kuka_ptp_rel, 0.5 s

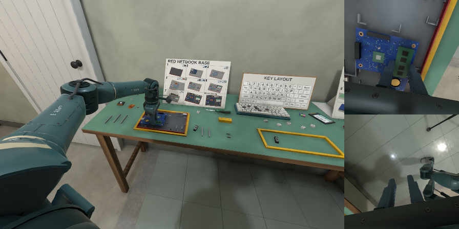R joints 96 92 -88 124 -86 96 -57, 323 -394 981, 1 1 -100, -100 1 -1, 25. L joints 85 46 -101 55 -85 76 -63, 569 417 850, 0 0 -100, -95 -31 0, 30. Torso joints 376. Base. Head 29 36. Camera 106 43 1320, 71 39 -59, 49 -87 0

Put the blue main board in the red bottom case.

L: PTP_REL {A1 -0.44, A2 -0.44, A3 0.10, A4 -0.98, A5 0.43, A6 0.16, A7 -0.15}
L: GRIP(24.0)
